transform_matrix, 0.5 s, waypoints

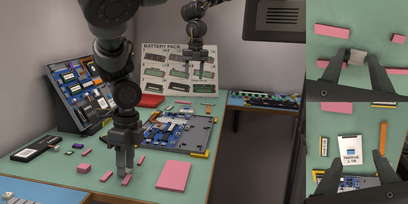R 349 -350 973, 0 0 -100, -94 -33 0, 51. L 389 320 837, 0 0 -100, -5 -100 0, 40. Base. Camera 95 987 1222, 30 -91 -27, -95 -32 3
right matrix: 0.329 -0.944 -0.004 0.349 -0.944 -0.329 0.000 -0.350 -0.002 0.004 -1.000 0.973; gripper: 0.051
left matrix: 0.999 -0.052 0.004 0.389 -0.052 -0.999 -0.005 0.320 0.004 0.004 -1.000 0.837; gripper: 0.040
base: 0.000 0.000 0.000

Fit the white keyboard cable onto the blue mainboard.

left matrix: 0.999 -0.052 0.004 0.389 -0.052 -0.999 -0.004 0.320 0.004 0.004 -1.000 0.843; gripper: 0.022
